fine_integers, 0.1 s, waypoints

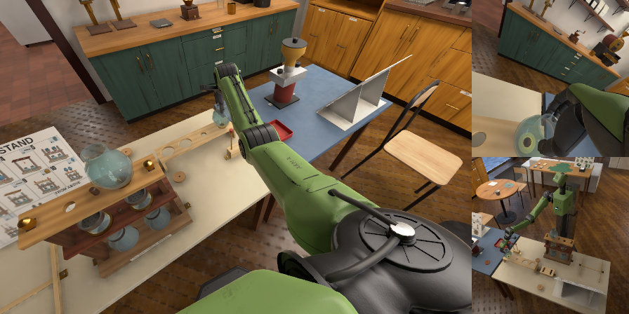R 761 -258 181, -1 0 -100, 98 -21 0, 40, tips 15 18 124, 24 72 125, 6 73 126, -10 40 58. Base. Head -25 52. Camera 118 -32 685, 56 -26 -79, -42 -91 0
76115,-25762,18089,-24448,-19695,77,3964,1493,1795,12438,2413,7238,12525,640,7279,12578,-972,4020,5822,0,0,0,-4370,9086

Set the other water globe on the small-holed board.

76146,-25778,19960,-24425,-19743,-22,2497,1617,3826,12026,2280,6230,12327,613,6150,12258,-973,4117,5726,2,0,-2,-4367,9086
